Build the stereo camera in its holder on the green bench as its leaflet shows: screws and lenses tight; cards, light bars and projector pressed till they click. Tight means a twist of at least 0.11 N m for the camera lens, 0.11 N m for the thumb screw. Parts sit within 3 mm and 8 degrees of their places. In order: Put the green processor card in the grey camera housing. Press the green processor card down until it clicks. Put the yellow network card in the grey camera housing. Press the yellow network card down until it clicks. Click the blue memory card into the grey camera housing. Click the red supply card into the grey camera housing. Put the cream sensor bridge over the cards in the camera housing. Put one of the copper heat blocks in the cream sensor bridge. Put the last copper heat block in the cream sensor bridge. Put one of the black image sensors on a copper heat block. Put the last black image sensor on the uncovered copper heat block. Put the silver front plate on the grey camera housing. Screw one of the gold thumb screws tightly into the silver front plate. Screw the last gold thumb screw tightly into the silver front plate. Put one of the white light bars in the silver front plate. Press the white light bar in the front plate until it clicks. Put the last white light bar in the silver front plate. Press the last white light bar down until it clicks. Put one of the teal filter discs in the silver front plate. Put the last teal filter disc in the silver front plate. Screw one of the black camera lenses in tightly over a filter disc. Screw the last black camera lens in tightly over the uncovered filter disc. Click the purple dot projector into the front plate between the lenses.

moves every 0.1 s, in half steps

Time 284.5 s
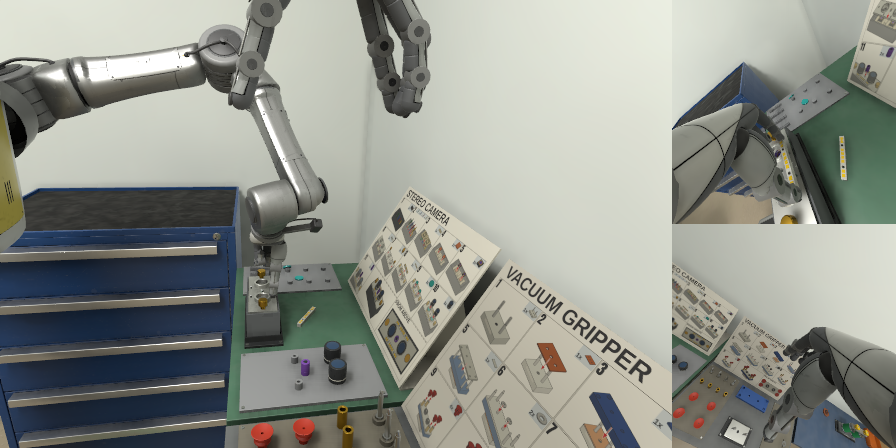C519 R497502334500600500598500518104t509490633i525612635m507613635r489613631e432491264 L470605455499600500523501403051t511497634i516406636m507452567r489454560e444493477

L500504502t500479500
L498506502t500478499
L496508502t500478499
L496508502t500479499
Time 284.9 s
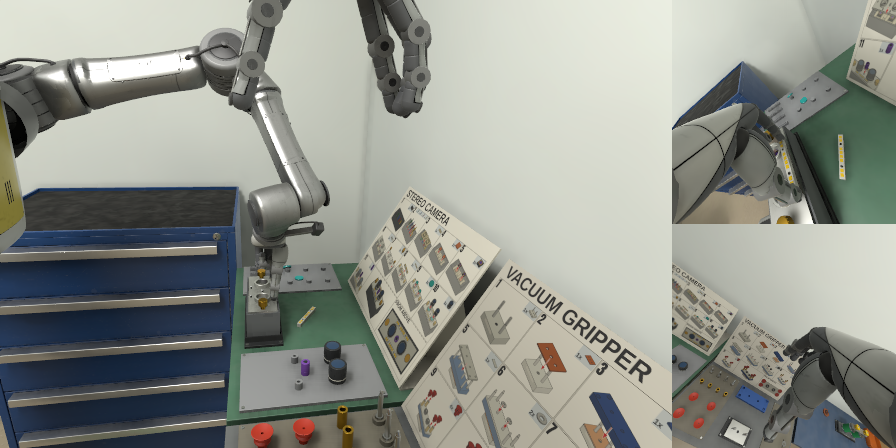C519 R498502334500600500598500518104t509490633i525612635m507613635r489613631e432491264 L471606455498600500523501403051t511497634i516406636m507452567r489454560e444494477

L496506502t500479500
Lt500479500
Lt500479500
Lt500478499
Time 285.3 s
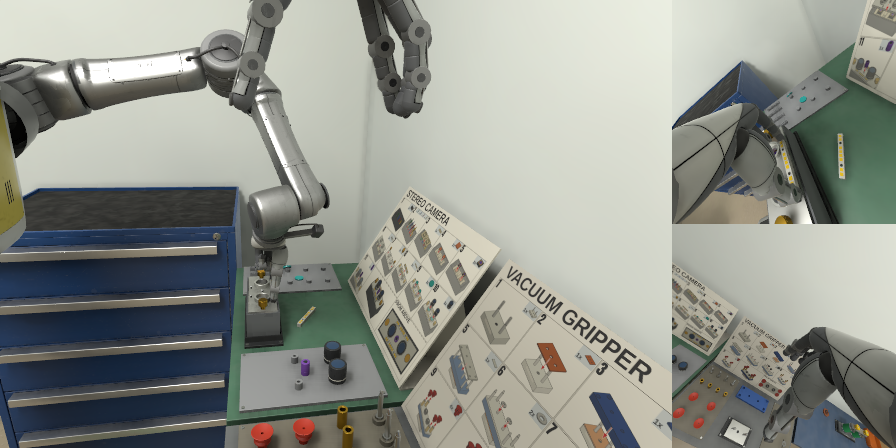C519 R498503334500600500598500518104t509490633i525612635m507613635r489613631e432491264 L471607455498600500523501403051t511497634i516407636m507452567r489454560e444494477

Lt500478499
Lt500478499
Lt500479500
Lt500484500i501514499
Lt500495500i500505500
Lt500501500i500499500
hold
Li500499500
